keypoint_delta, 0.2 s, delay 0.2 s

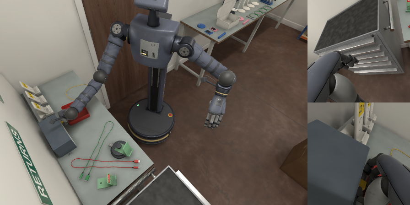R -582 1066 627, -22 97 -11, -66 -7 74, 5, tips 15 33 107, 18 60 109, 6 45 63, -10 43 56, -22 42 51. L 323 785 511, 0 100 0, 33 0 94, 96, tips 15 12 123, 21 -106 124, 4 -106 125, -13 -107 122, -28 -104 102. Base. Camera 1107, 3 79 61, 100 -4 0

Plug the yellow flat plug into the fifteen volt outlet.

R494497498493500505500500497t506521487i505477484m500500500r500501499l500500500 L499500499500500500500500500 B500500500
